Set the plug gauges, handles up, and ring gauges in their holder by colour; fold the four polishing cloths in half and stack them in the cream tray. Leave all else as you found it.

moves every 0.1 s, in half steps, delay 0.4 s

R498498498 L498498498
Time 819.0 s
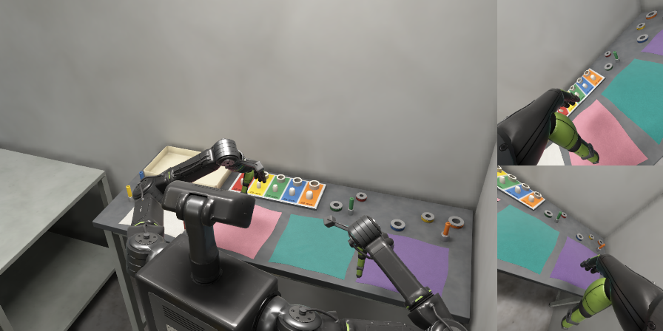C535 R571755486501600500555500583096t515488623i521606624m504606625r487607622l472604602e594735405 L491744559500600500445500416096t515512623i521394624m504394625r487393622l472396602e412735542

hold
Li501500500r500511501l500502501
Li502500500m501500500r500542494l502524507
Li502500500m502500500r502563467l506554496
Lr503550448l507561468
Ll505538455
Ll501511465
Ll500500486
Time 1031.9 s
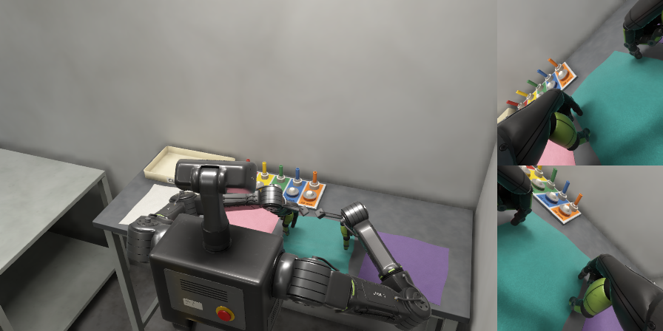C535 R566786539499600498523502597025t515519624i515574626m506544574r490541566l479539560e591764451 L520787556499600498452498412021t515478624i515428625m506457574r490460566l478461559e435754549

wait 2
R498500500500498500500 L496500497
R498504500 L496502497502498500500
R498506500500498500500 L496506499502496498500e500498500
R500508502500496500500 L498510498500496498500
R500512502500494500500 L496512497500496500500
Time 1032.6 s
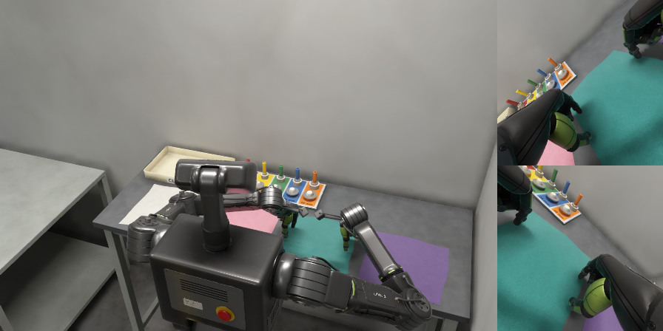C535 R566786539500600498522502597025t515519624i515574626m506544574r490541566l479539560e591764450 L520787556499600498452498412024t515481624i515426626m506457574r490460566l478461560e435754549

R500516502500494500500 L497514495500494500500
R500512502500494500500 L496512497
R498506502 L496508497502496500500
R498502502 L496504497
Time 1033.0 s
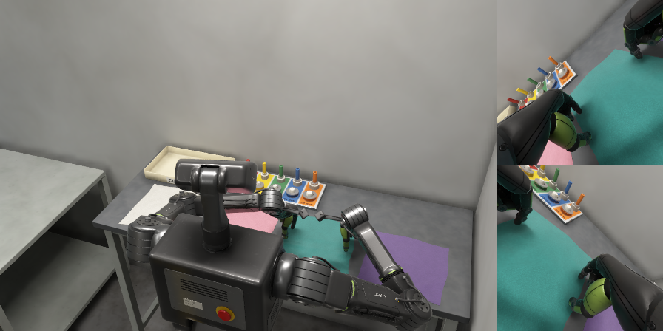C535 R567788540499600498520502598025t515519624i515574626m506544574r490541566l479539560e591764450 L520789556499600498454498411024t515481624i515426626m506457574r490460566l478461560e435755549

hold
R498500500
L498498500
R498498498500498498500
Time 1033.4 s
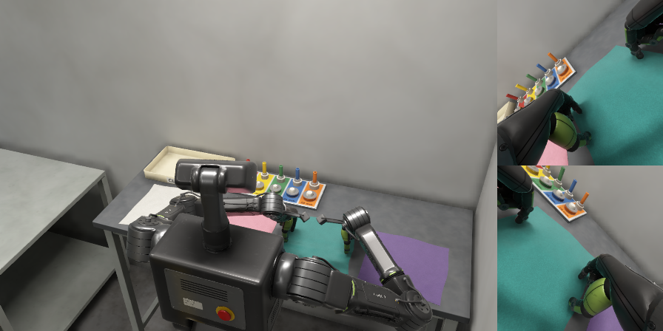C535 R567791540499600498516502599025t515519624i515574626m506544574r490541566l479539560e590765449 L520792555499600499457499410024t515481624i515426626m506457574r490460566l478461560e435756548

hold
hold
hold
R498500500 L498502498
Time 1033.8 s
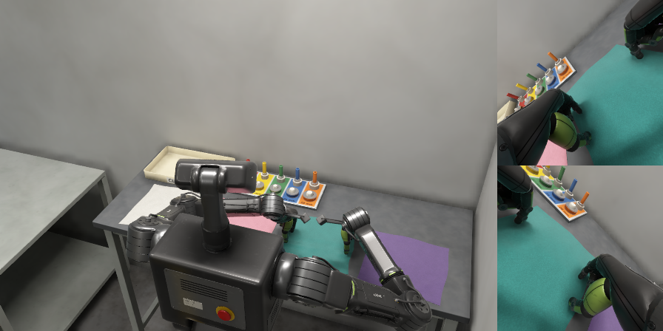C535 R567792540500600498516502599025t515519624i515574626m506544574r490541566l479539560e590765449 L520792555499600499457499410024t515481624i515426626m506457574r490460566l478461560e435756548

R498504500 L498504498
R496506499 L496506499
R496506497 L496506499
R496508497 L498508500
L498508500498500500500
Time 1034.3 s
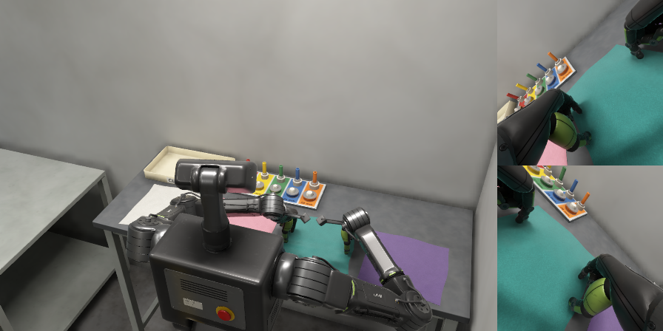C535 R567792540500600498515502599025t515519624i515574626m506544574r490541566l479539560e590765449 L520793555499600499457499410024t515481624i515426626m506457574r490460566l478461560e435757548

R498508498498500502500 Li500499500
hold
Ri501501500
Li500498500
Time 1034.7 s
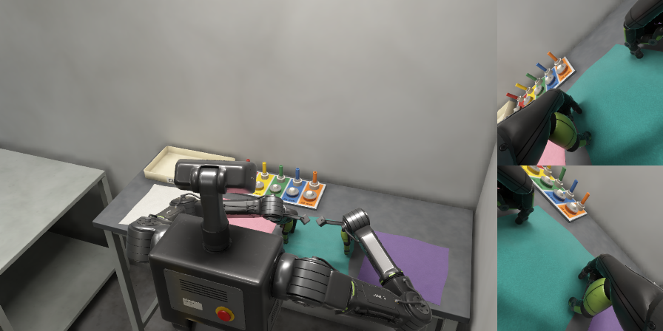C535 R567792540500600499516501599025t515519624i515574625m506544574r490541566l479539560e590765449 L520793555500600500457500410024t515481624i515427625m506457574r490460566l478461560e435757547

Li501498500
hold
R496506497498500500500t500501500i500500501 Li501498500
Rt500507500i500494500m500500499r500500498l500500499
R496508497500500500500t501512498i501489498m500500497r500500497l500500497 L496506497500500500500i500497501
R496508497502500500500i501488498l501500497
Rt500507499i501492499m500500497r500500497 Lt500501500
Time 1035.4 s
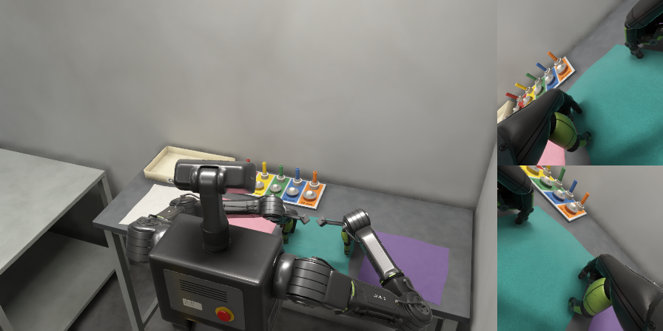C535 R567792540500600499516501599025t515519624i515574625m506544574r490541566l479539560e590765448 L520793555500600500458500409024t515481624i515426625m506457574r490460566l478461560e435757547

Rt501504500i500500501m500500497r500500497l501501498
R498506502500500498500t500493502i499511502m500500502r500500502l500500502
Rt500491501i499510501m500499504r500500502l500500502
Rt500490501i499511501r500500503 L498508500
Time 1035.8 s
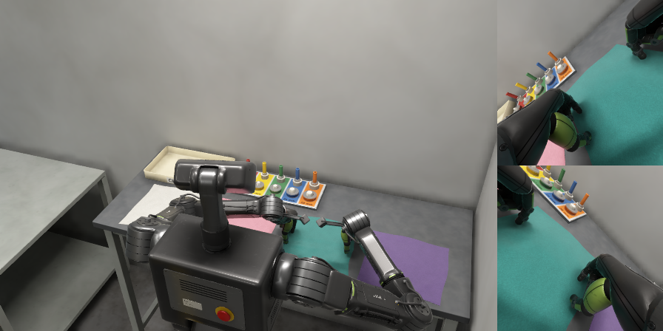C535 R567792540500600501516499599013t515525623i516564624m506544571r490540564l479539557e590765447 L520793555500600500458500409024t515480624i515425625m506457574r490460566l478461560e435757547

Rt500490501m500500502r500500502l500500502
hold
Rt500500501i500496500 Lt500496501i500504501
Rt500502501 Lt500496500i500504500
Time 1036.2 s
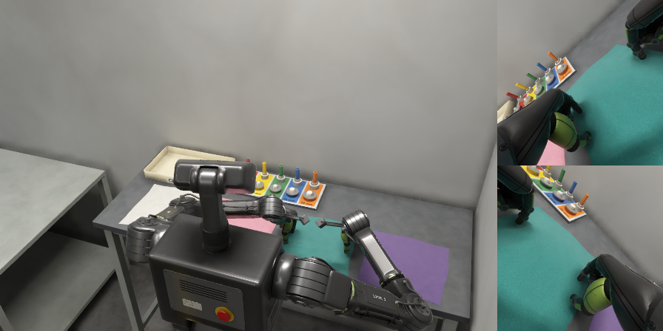C535 R567792540501600501516499599019t515524624i515572625m506543573r490540564l479539558e590765448 L520793555500600500458500409024t515481624i515426625m506457574r490460566l478461560e434757547

Rt500503501i500495500 Lt500495500i500505500
Rt500503500i500495500 Lt500494499i500507499
Rt500504500i500495500
Rt500504500i500495500 Lt500494500i500502500
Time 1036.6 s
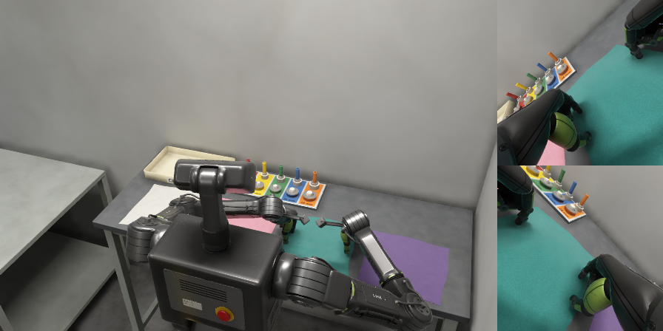C535 R567792540501600501516499599019t515524624i515572626m506543574r490540566l479539560e590765448 L520793555501600500458501409024t515480625i515427626m506457574r490460566l478461560e435757547

Ri500494500
Rt501500500i500494500 Lt500496500
Ri500494500 L496508499500500502500t500495500
Ri501492500 Lt500495500
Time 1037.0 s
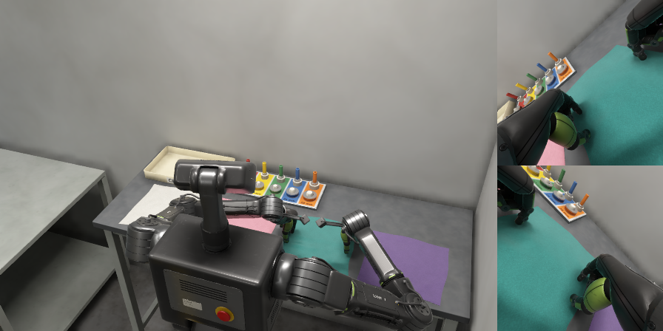C535 R567792540501600501516499599015t515525625i515567626m506543574r490540566l479539560e590765448 L520793555501600501458501409018t515476624i514428626m506457574r490460566l478461560e435757547

Rt500501500i501492499 Lt500494500
Ri501490499 Lt500494498i501508498
Ri501489499 Lt501486496i502517496m500500497r500500498l501500498
L498508502500500500500t502478493i503523494r500500497
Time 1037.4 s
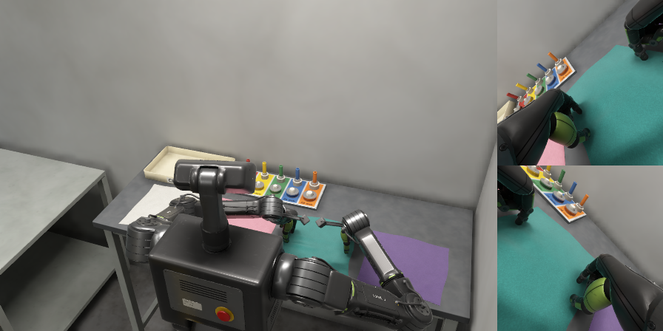C535 R567792540501600502516498599014t515524625i515563627m506543574r490540566l479539560e590765448 L520793555500600501457501410017t515474625i515426626m506457574r490460566l478461560e435757547

R499510496498500502500i502487497 Lt502477493m500500497l501499497
Rt501510498i502486496m500500499r500500499l500500499 Li502510497m500500497r500500497
Rt502518496i503483494m500500497r500500497l500500497 Lt501490497i501507498m500500497r500500497l501500498
Rt502524493i503482491 Lt501490496m500500497r500500497l500500498
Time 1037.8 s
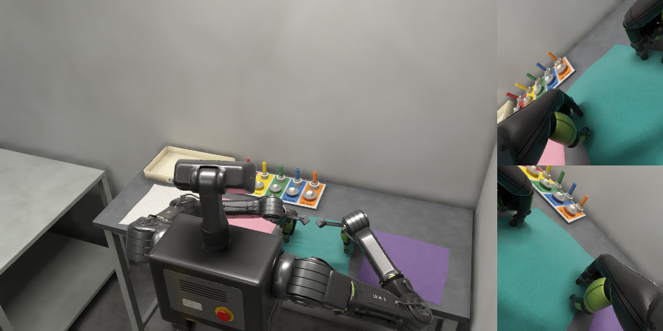C535 R567792541501600502516498599012t515524625i515559627m506543574r490540566l479539560e590765447 L519794555500600500457500410000t515464623i517443622m506457572r490460564l479461558e435757547

Rt502525493i503484492m500500497r500500497l501500497 Lt501489496i501509497m500500497r500500497l500500498
Rm500500497r500500497l501501498 L498502502t502488496i502510496m500500497l500500498
Rt502522493i502488493m500500497r500500497l501501498 Lm500500497r500499497l500499498
Rt502523492i502487492m500500497r500500497l500500498 Lt502487495i502511496m500500497l500499498
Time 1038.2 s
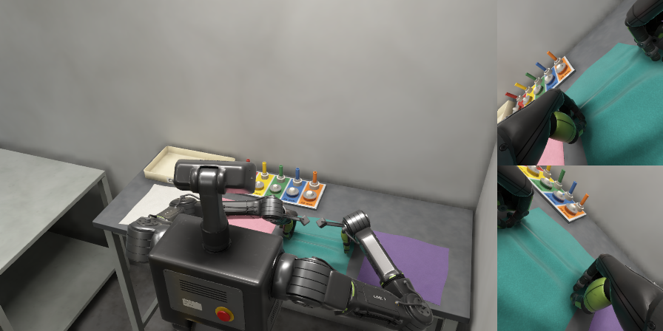C535 R567792540500600501516499599000t515530624i519540622m506543572r490540564l479539557e591765447 L520794555500600500457500410000t516457621i517447622m507457568r490460561l479460555e435758547

Rt503524492m500500497r500500497l500500498 Lm500499498l500499498
R500500502500500500500m500500497l500500498 L500500502t501487495r500499499
Rm500500497r500501498l500501498 Li501512495m500499499l500499499
Rm500500497r500501498l500501498 Lt501486494m500499499r499499499
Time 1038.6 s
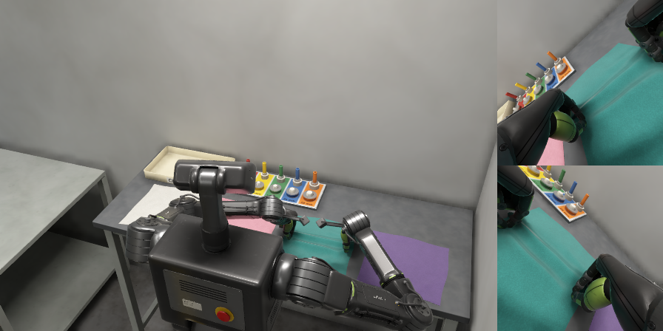C535 R567792540500600501516499599000t515531624i519540621m506543569r490540561l479540555e590765447 L519794555500600500457500410000t516456622i518447622m507457565r490459558l479459553e434758547

Ri503485492m500501498 Lt502485494r499499499
Rr499501499l500501499
R498496500t504520493i503486492 L498498500t502486494
R498490500502500498500t503514496i501496497m500500503r500500502l500500501 L498494500502500498500t501493497i501506498m500501503r500501502l501501502
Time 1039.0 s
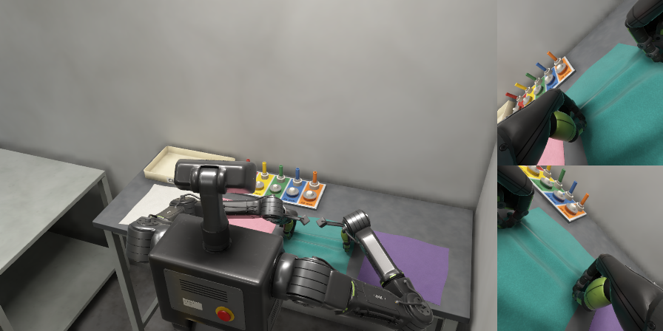C535 R567792540500600500516500599000t513534624i519541622m506543565r490541558l479541552e591765447 L520794555500600500457500410000t515457622i517447623m507455563r490458557l478458551e435757547

R498484498504500499500t502504499i498511502m500500506r500499504l501498505 L498486500505500497500t500504501i499497501m500500506r500501504l501503504
R497476495506500499500t502499501i497518503m500500506r500499508 L496476497505500497500t500510502i499492502m500501511r500502508l501502507
R494474489506500499500t502497501i498515502m500500506l500499503 L495474491505500497500t500510502
R489480478504500499500m500500502l500500502 L493478481504500499500l500500504
